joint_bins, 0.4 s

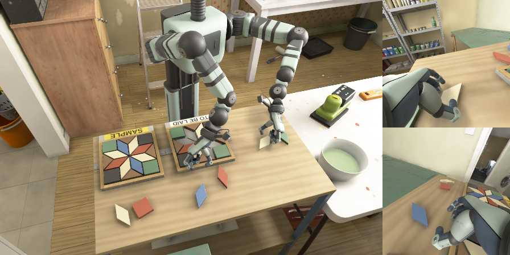R joints 125 2 17 96 64 -7 107, 556 -336 58, 54 -20 -81, -35 -94 -1, 27, tips 13 12 91, 13 67 91, 5 36 62, -8 34 55. L joints 93 30 74 96 26 17 -22, 573 -16 28, -4 -62 -79, -100 6 0, 27, tips 13 -12 91, 13 -67 91, 5 -37 62, -8 -34 55. Torso joints 792. Base. Camera 1001 -658 874, -57 37 -73, 55 83 -1

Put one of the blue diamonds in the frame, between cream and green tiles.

92 127 108 56 114 119 99 86 128 128 128 128 128 128 128 128 128 128 128 128 128 128 128 129 128 128 128 87 128 128 128 128 128 128 128 128 128 128 128 128 128 128 128 128
